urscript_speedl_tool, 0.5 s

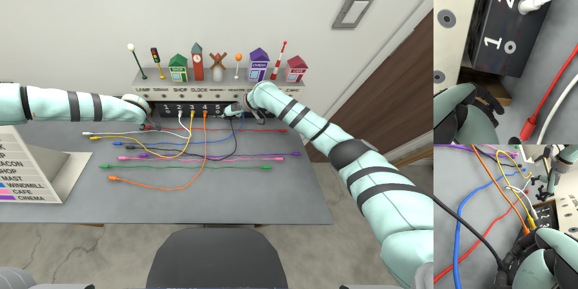R 59 469 447, 0 93 36, -100 0 1, 3, tips 15 27 90, 16 47 91, 6 38 53. L -309 468 421, -42 91 1, -3 0 -100, 23, tips 14 -15 90, 14 -64 91, 6 -37 62. Base. Head 0 46. Camera 502, 0 83 55, 100 0 0

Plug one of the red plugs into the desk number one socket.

speedl(in_tool([-0.012, 0.005, 0.003, 0.00, 0.00, 0.00]), a=5) # right
rq_move(255) # right
set_thumb([0.000, 0.002, -0.001]) # right
set_index([0.000, 0.000, 0.000]) # right
set_middle([0.000, 0.000, 0.000]) # right
speedl(in_tool([0.015, 0.003, 0.034, 0.01, 0.00, 0.02]), a=5) # left
rq_move(202) # left
set_thumb([0.001, -0.008, 0.001]) # left
set_index([0.000, 0.008, 0.000]) # left
set_middle([0.000, 0.000, 0.000]) # left
set_base([0.000, 0.000, 0.000])
set_head([0.00, 0.00])
